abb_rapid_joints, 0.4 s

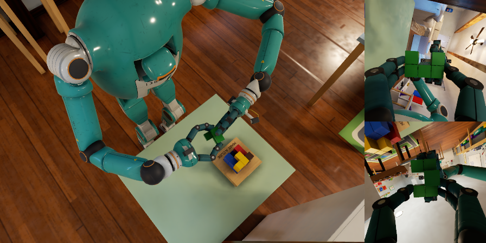R joints 36 26 -7 109 -87 70 58, 455 -21 980, 11 97 -20, -95 16 27, 44, tips 0 -31 145, 12 30 146, -12 30 147. L joints 56 60 -53 112 -45 25 -60, 449 4 966, 13 -97 -20, 22 -17 96, 71, tips 0 43 146, 12 -45 147, -12 -45 147. Torso joints 455. Base. Camera 636 -286 1798, -33 25 -91, 65 76 -2
T_ROB_R: MoveAbsJ [36.1,25.9,-6.7,109.1,-87.1,69.5,57.8], vmax, fine, tool0;
T_ROB_R: g_MoveTo 43.7;
T_ROB_R: Set_thumb [0.0,-30.7,145.1];
T_ROB_R: Set_index [11.5,29.8,146.4];
T_ROB_R: Set_middle [-11.5,30.3,146.6];
T_ROB_L: MoveAbsJ [56.1,60.4,-52.9,111.7,-44.6,24.6,-59.5], vmax, fine, tool0;
T_ROB_L: g_MoveTo 71.0;
T_ROB_L: Set_thumb [0.0,42.9,145.6];
T_ROB_L: Set_index [11.5,-45.1,146.8];
T_ROB_L: Set_middle [-11.5,-45.2,146.5];
Set_torso [455.4];
Set_base [0.0,0.0,0.0];

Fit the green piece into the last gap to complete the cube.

T_ROB_R: g_MoveTo 53.7;
T_ROB_R: Set_thumb [0.0,-36.9,145.4];
T_ROB_R: Set_index [11.5,35.5,146.5];
T_ROB_R: Set_middle [-11.5,35.9,146.7];
T_ROB_L: g_MoveTo 53.8;
T_ROB_L: Set_thumb [0.0,18.3,141.6];
T_ROB_L: Set_index [11.5,-25.0,144.7];
T_ROB_L: Set_middle [-11.5,-24.1,144.5];
